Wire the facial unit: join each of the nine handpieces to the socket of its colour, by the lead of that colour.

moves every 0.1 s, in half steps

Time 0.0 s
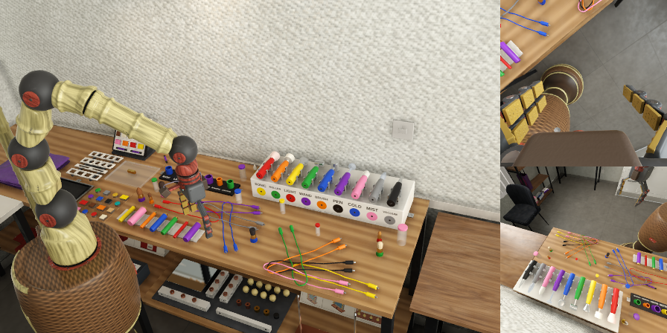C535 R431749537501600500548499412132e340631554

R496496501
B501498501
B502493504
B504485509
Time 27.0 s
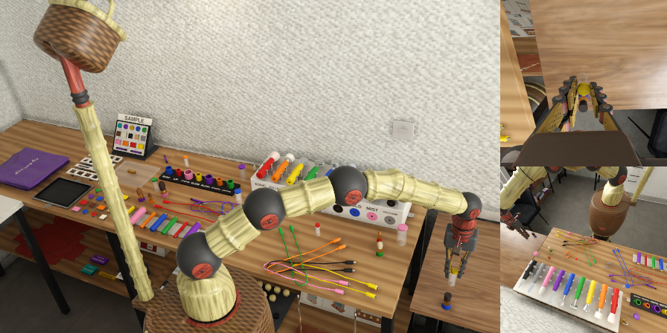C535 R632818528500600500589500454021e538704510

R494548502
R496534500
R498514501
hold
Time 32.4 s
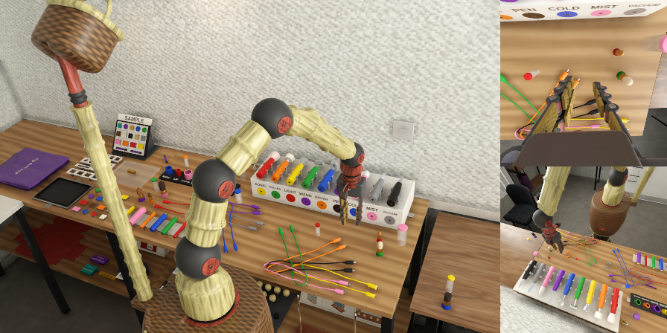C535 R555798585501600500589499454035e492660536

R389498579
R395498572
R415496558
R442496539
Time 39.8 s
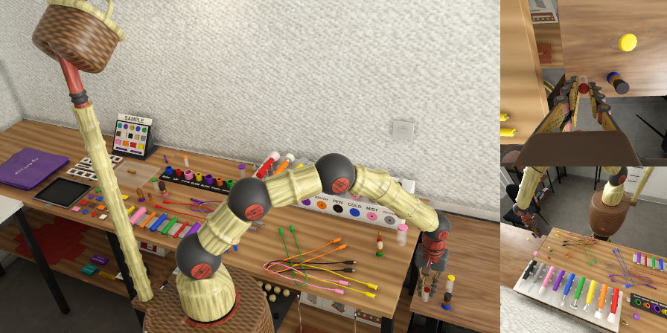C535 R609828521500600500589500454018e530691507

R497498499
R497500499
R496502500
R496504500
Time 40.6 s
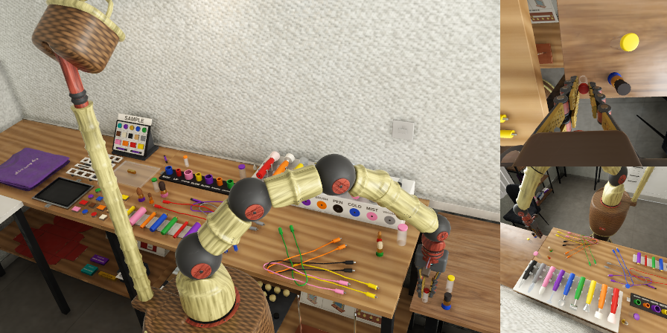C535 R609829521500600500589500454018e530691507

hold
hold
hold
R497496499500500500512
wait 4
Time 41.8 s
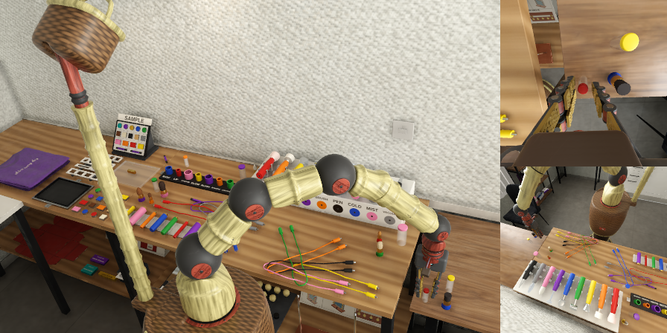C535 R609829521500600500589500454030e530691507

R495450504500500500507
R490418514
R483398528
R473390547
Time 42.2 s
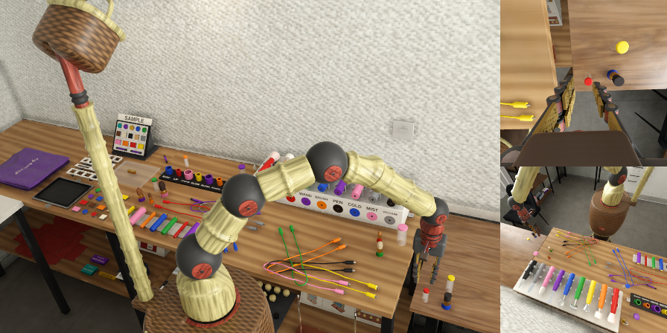C535 R606812525500600500589500454036e525681508

R462398564500500500500
R453424584
R446450600
R441474608
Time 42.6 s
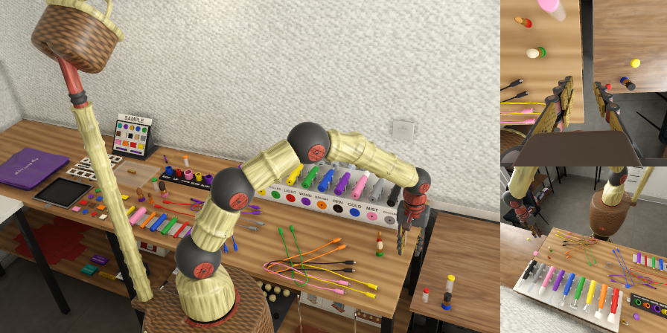C535 R598799541501600500589499454037e515670515

R439486609
R438492607
R443494599
R455496577
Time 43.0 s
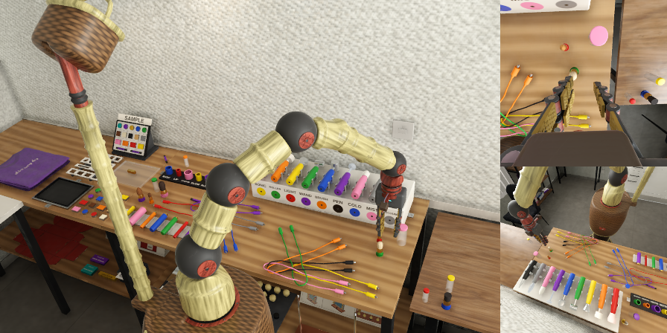C535 R585797565500600499589499454037e508668526

R469498553
R484496525
hold
hold
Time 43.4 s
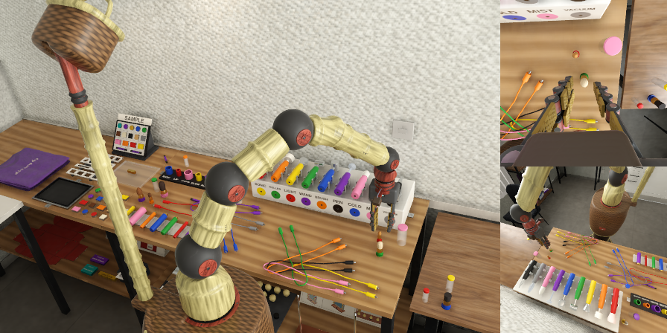C535 R583797570500600500589500454037e507668529

hold
hold
R492518490
R488540479
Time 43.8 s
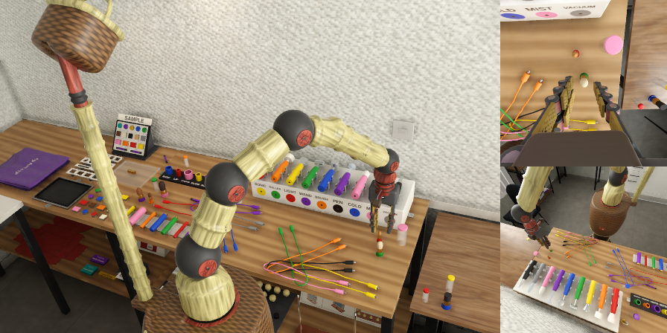C535 R582800569500600500589500454037e507668529

R488566479
R495576487
R496576495
R497564499
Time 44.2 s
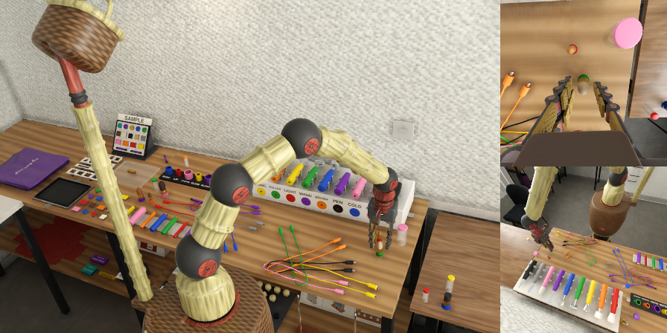C535 R581816567500600500589500454037e511676531

R496544500
R495530498
R497512499
hold
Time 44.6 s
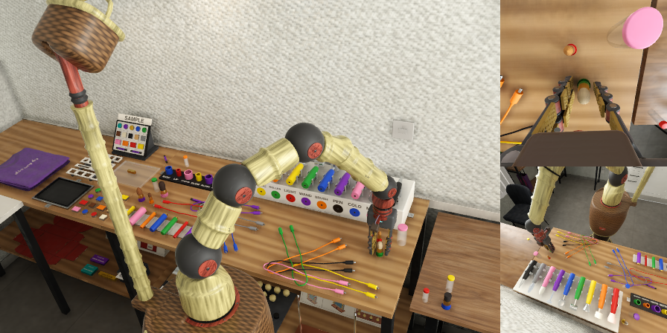C535 R581822567500600500589500454037e514680532

hold
R497496499500500500482
R497496499
hold
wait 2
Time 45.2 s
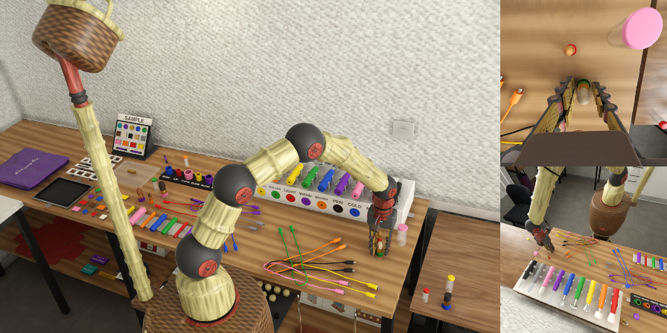C535 R581822567500600500589500454028e514680532

hold
hold
R497496499500500500497
hold
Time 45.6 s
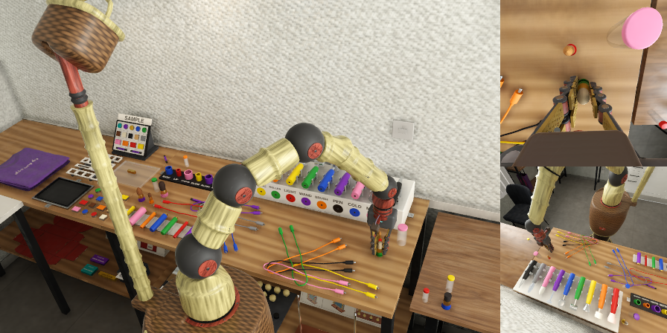C535 R581822567500600500589500454020e514680532

hold
R501474497501500497496
R509452490501500497509
R540446463500500500500
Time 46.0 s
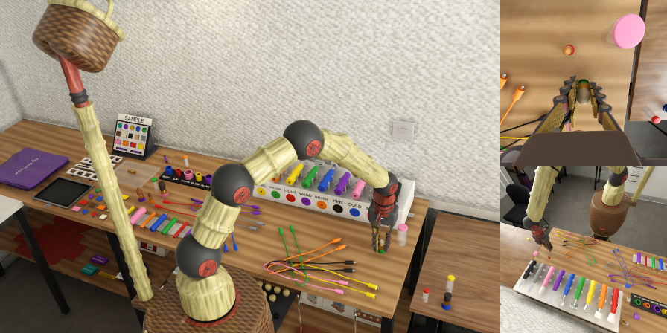C535 R583816566501600500589499454019e512677530

R570462437
R593480419
R598494415
R596502416
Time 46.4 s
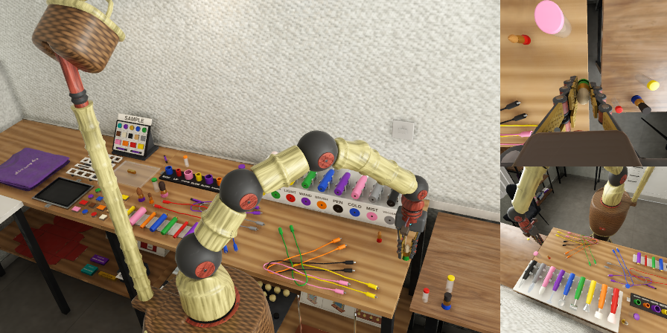C535 R602813549499600501589501454020e521681522

R592510420
R572536436
R549564455
R524574478
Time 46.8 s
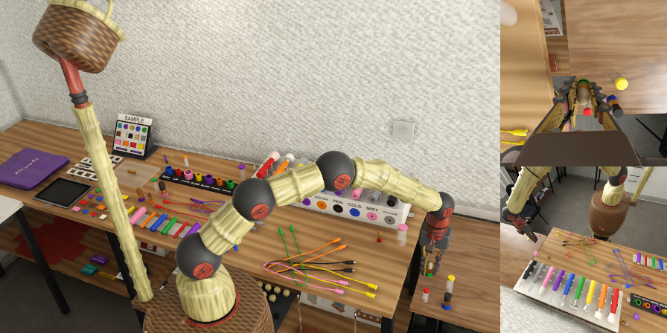C535 R617823537499600500589501454020e531694515

R506566493
R496548501
R494534500
R497514499
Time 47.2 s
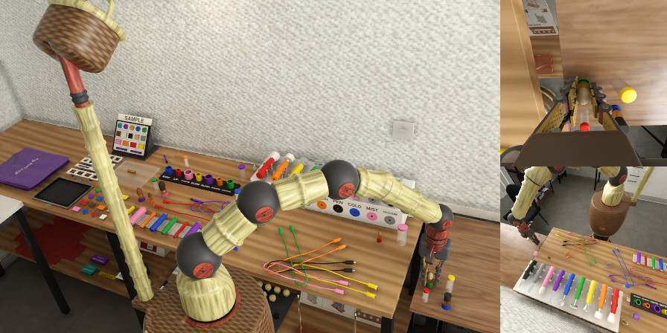C535 R617833536500600500589500454020e534702516

R497504499
hold
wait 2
R496498500
R494502500
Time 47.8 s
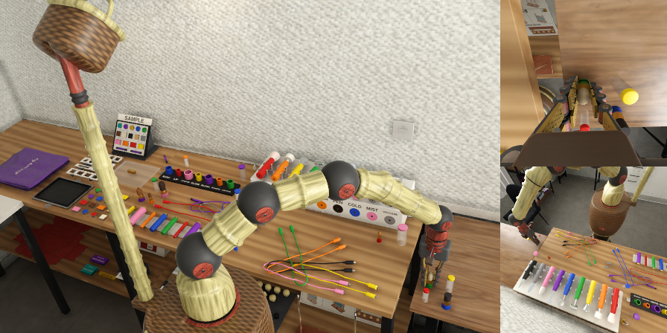C535 R617834536500600500589500454020e534703516

R494504500
R496504501
R497496499
hold
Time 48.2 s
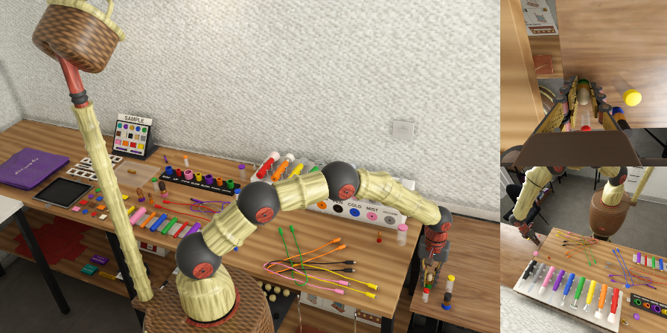C535 R616835536500600500589500454020e534703516

hold
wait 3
R498496501500500500515
hold
hold
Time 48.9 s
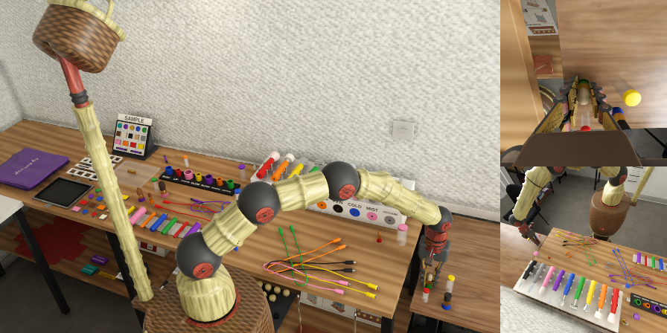C535 R617835537500600500589500454021e534703516

hold
hold
R497494499
hold
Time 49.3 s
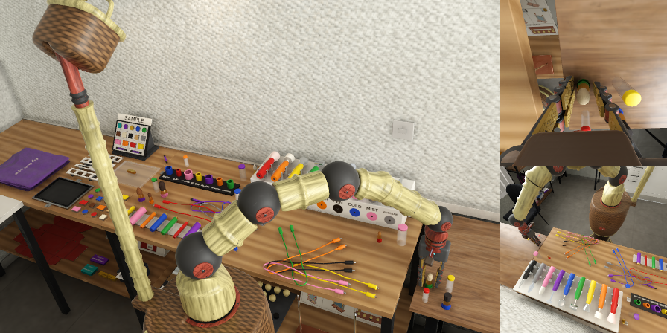C535 R617835537500600500589500454035e534703516

hold
hold
R497472499
R496444500502500499496
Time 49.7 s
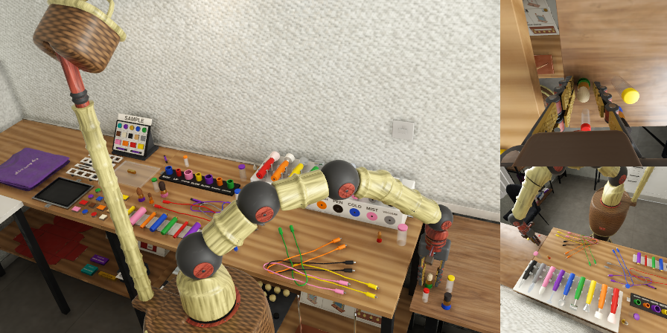C535 R617832537500600500589500454035e534702516

R493404505
R485382512500500500500
R475372535
R460382558
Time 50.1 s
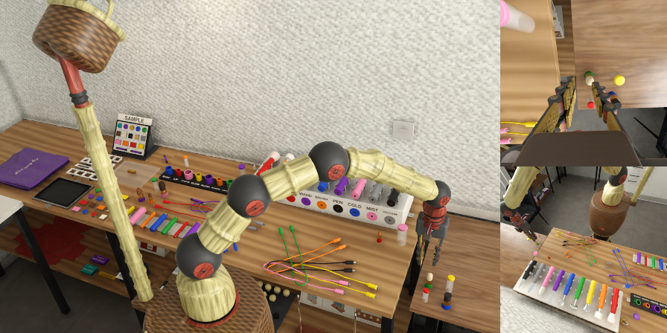C535 R613808541501600501589499454031e527687516

R444410583
R432440603
R423470613
R424486615
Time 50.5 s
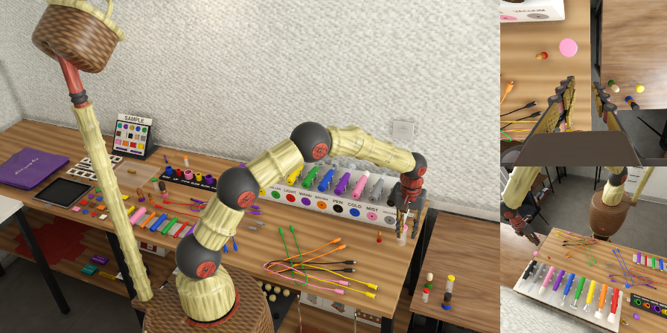C535 R599798563501600500589499454031e517676525

R423496613
R427498607
R442496584
R460496558
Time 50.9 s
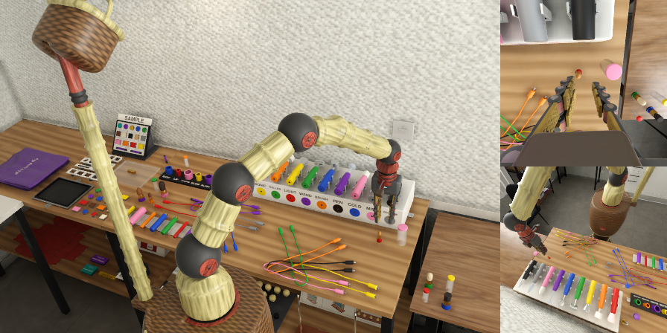C535 R587798584501600500589499454031e510674536

R478496528
hold
hold
hold
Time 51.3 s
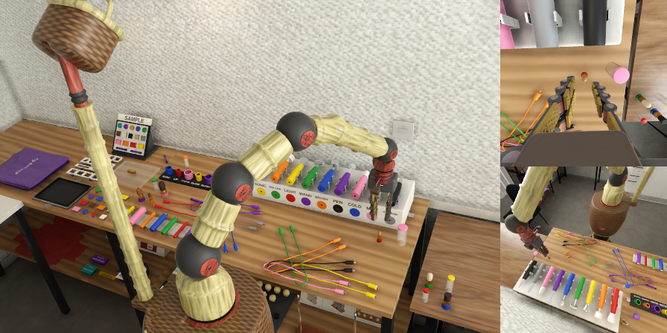C535 R585798586500600500589500454031e509674537

R499518496
R497544493
R496568489
R496574491
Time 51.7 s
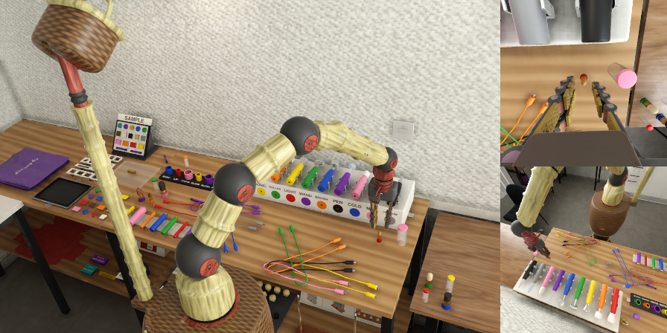C535 R585809585500600500589500454031e511679538

R495568493
R497558497
R497540499
R497528499
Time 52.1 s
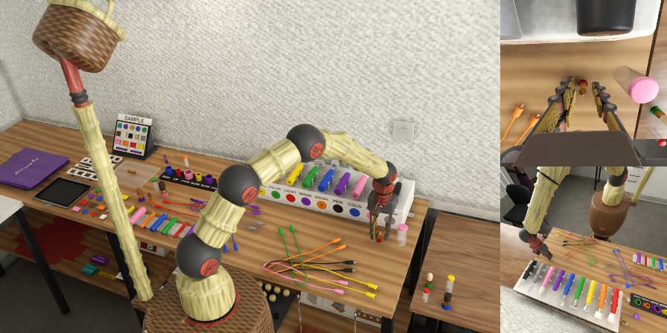C535 R585821584500600500589500454031e514686540

R497510499
R497502499
hold
R497496499500500500481
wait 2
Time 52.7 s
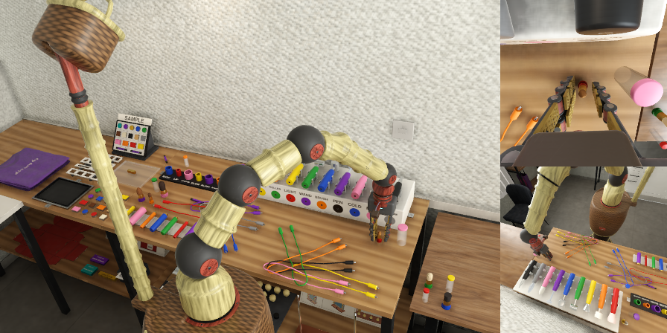C535 R585822584500600500589500454031e515687540

hold
hold
hold
hold
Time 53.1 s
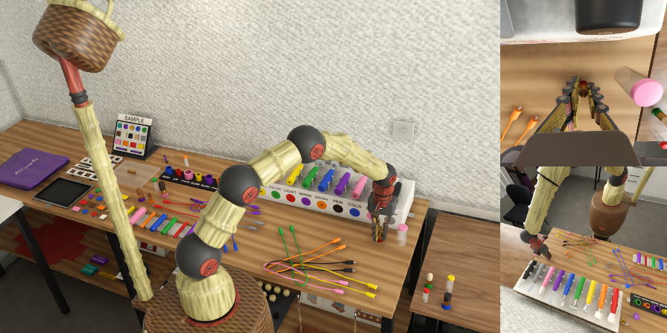C535 R585822584500600500589500454013e515687540

hold
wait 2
R497496499499500498496
hold
hold
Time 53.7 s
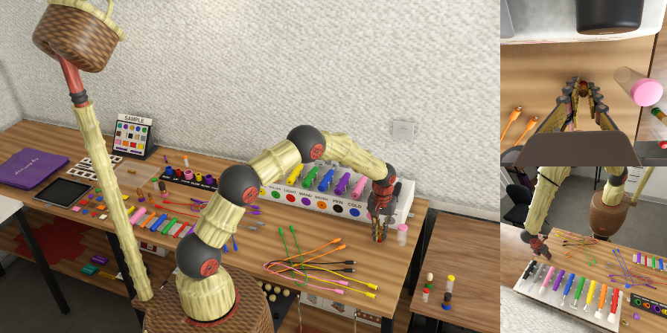C535 R585822584501600500589500454013e515687540

hold
hold
hold
hold
hold
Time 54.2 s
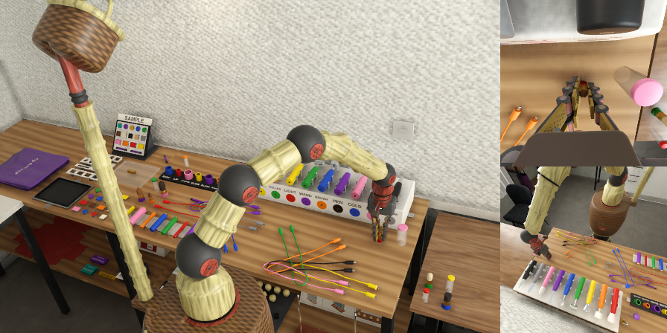C535 R585822584501600500589500454012e515687540

R497474499
R498454490
R506448455
R515460417
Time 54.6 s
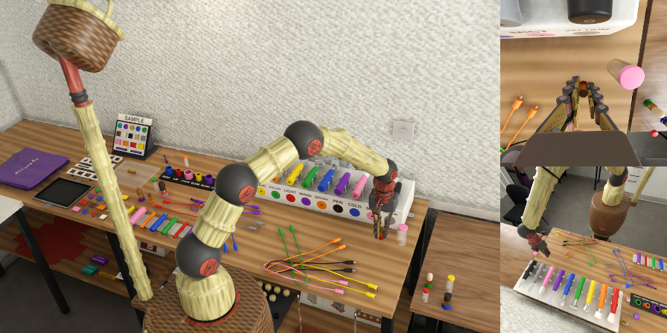C535 R586815578501600500589499454012e513682537

R545476404501500502500
R576490413
R600502430
R611502443
